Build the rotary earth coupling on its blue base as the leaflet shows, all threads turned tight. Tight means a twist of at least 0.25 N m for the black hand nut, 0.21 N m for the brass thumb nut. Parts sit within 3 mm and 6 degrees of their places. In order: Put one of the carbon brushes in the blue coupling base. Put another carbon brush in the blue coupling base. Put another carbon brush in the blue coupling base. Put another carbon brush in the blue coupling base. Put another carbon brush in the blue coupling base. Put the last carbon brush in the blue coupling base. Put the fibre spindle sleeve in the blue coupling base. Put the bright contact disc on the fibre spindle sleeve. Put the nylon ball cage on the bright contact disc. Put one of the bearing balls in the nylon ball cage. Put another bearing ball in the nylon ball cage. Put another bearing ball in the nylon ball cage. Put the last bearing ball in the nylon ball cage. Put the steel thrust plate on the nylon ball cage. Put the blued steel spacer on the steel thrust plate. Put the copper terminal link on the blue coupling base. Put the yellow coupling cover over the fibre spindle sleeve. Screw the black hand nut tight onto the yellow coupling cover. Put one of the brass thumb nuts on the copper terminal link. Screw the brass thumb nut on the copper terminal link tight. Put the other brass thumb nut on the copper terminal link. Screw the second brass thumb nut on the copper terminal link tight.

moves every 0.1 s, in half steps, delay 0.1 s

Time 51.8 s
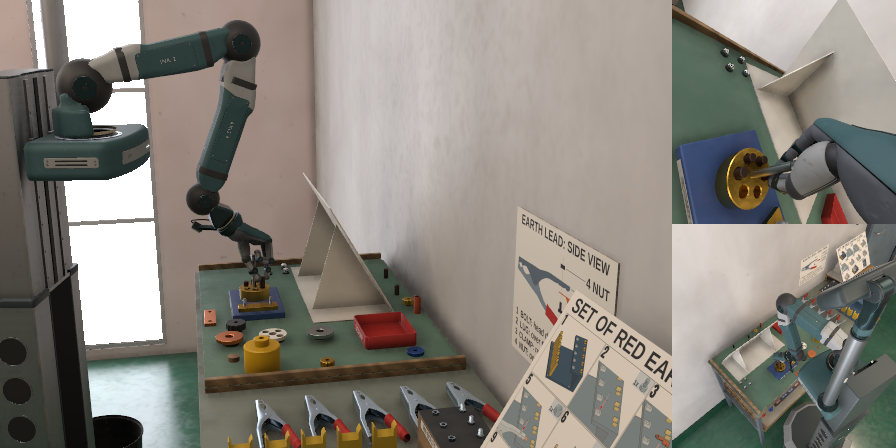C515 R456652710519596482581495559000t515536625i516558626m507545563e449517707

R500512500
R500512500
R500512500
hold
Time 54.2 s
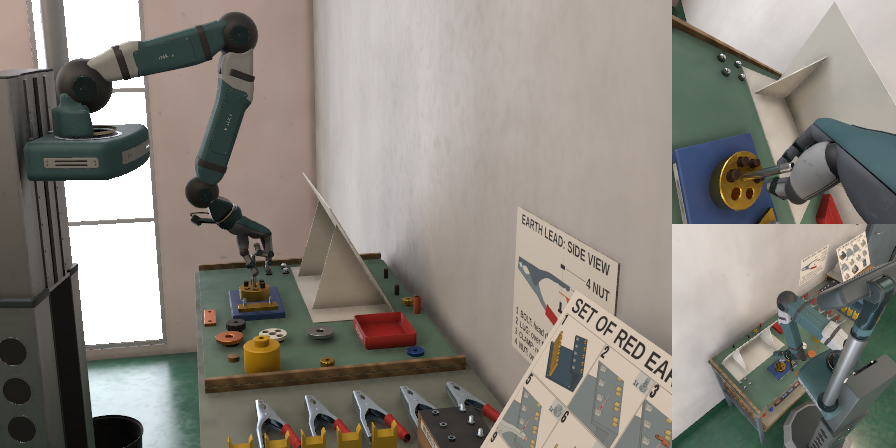C515 R456646710519596482581495559009t515530625i515564626m507545564e447511707

R502442498500502500500t500501500m499499507
R504436496502504502500i500499500
R510432494506512506500t500496500i500503500m500500505
R518430488510522510500t500496500
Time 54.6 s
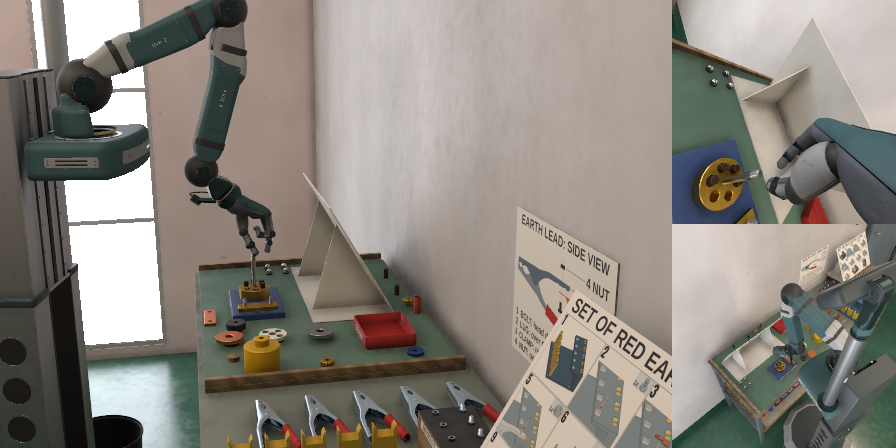C515 R457634710519597482582495558007t515531624i515563625m506543571e442497705

R524430484512528514500m500500502
R526434482514530514500
R526436480514530514500
R526436480514530514500
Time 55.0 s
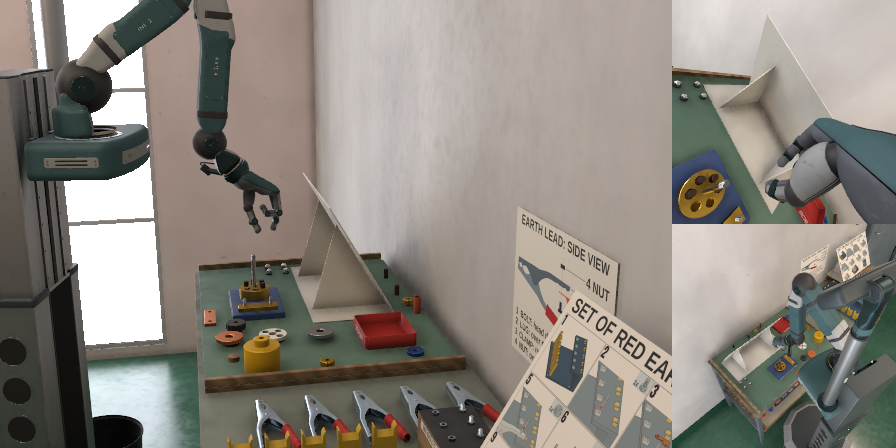C515 R461620708508599488591498542012t515528624i515566625m506543574e431480698

R526434480514530514500
R526434480514532514500
R524436482512530512500
R522442482510526512500
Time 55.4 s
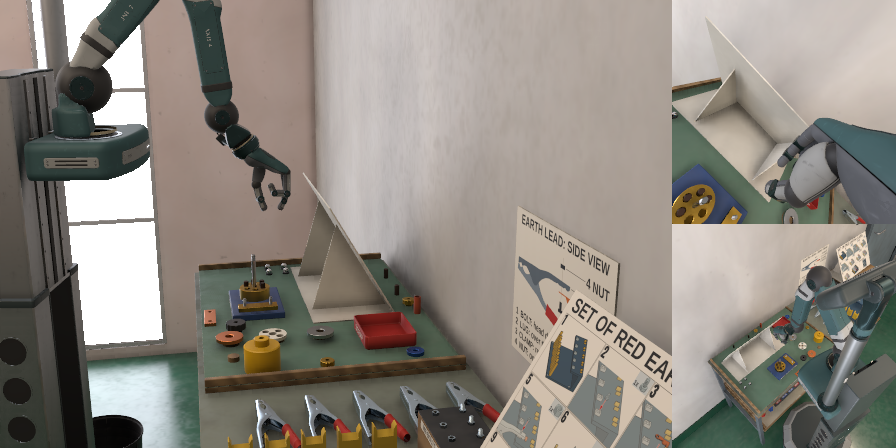C515 R465606704496600498598504520012t515528624i515566625m506543574e418467691

R516456486508520508500
R508480492
hold
hold
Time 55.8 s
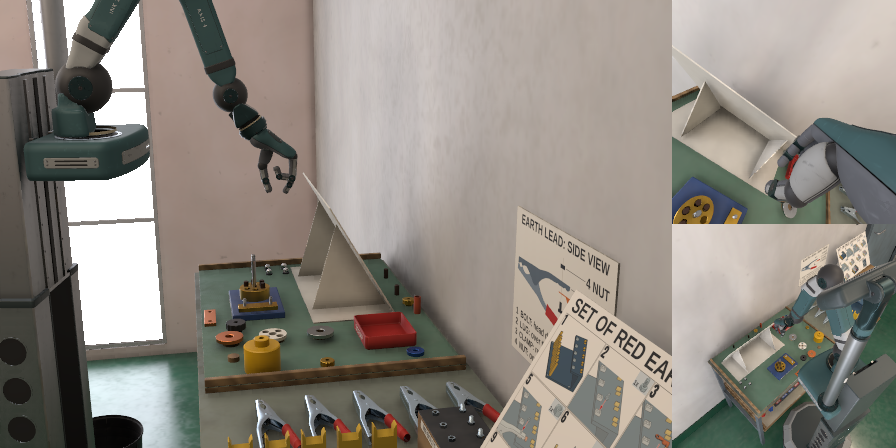C515 R468597702491599505599509507012t515528624i515566625m506543574e410462688

hold
hold
R500498500
R500488500e498490500
R500472500e500474500
